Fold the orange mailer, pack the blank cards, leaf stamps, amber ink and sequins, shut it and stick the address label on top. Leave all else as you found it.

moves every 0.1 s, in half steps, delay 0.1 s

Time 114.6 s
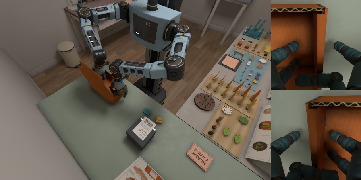C554 R432677409472596504571524434054t519464631i519534630m481530628r481521582e419599473 L473676371495598483573492432058t517538631i519465627m481463631r481478592e546603358

Ri500501500r500493514 Lr500506511
Lr500507512
Rr500494513 Lr500509513
Rr500495512 Lr500509513
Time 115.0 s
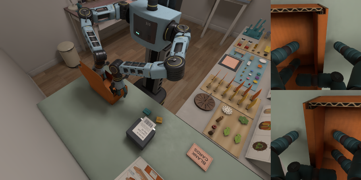C554 R432677409472596505571524434058t519463631i519537630m481537628r481519583e419599472 L473676371495598483573492432058t517538631i519465627m481463631r481479593e546603358

Rr500496511 Lr500509513
Rr500497511
Rr500498510 Lr500507511
Rr500498509 L503516497501500496500r500506510
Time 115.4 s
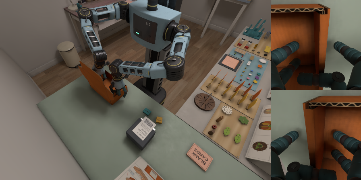C554 R432677409472596505571524434058t519463631i519537630m481537628r481519582e420599472 L473676371495598483573491432058t517538631i519465627m481463631r481481595e546603358

R498516507r500499509 L504520499495498491500r500505509
R498514507 L504524499489498484500r500503508
R498516507 L504526499488498481500r500502508
R497520505r500498510 L504528499488498481500r500501507
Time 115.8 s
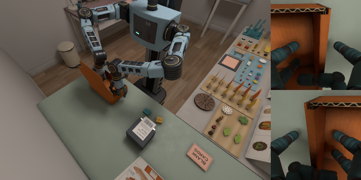C554 R432677409472596505571524434058t519463631i519537630m481537628r481519581e420599472 L473676371500597478573485433058t517538631i519465627m481463631r481481593e543603359

R499524504 L504530499494498485500r500500506
R499526504r500497512 L504532499497500490500
Rr500496512 Lr500499505
Rr500495513 L502530501r500498505
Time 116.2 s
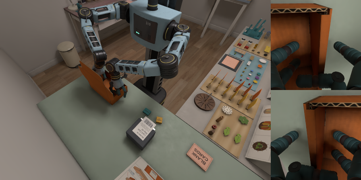C554 R432677409472596504571524434058t519463631i519537630m481537628r481520581e419599472 L474677370506596472572477435058t517538631i519465627m481463631r481480590e539602360

Lr500498505
Lr500498505
Lr500499506
Rr500497511 Lr500500507
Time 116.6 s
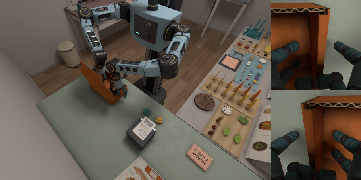C554 R432677408472596504571524434058t519463631i519537630m481537628r481518582e419599472 L474677370506596472572477435058t517538631i519465627m481463631r481479586e539603360

Rr500498510 Lr500501508
R496520507503500495500r500499507 L499520504503500497500r500502507
R496496507494500485500r500500506 L500494506512502507500
R498464507484500475500r500500506 L499460504524502518500r500502507
R496428507477500471500 L506422498528504523500r500501506
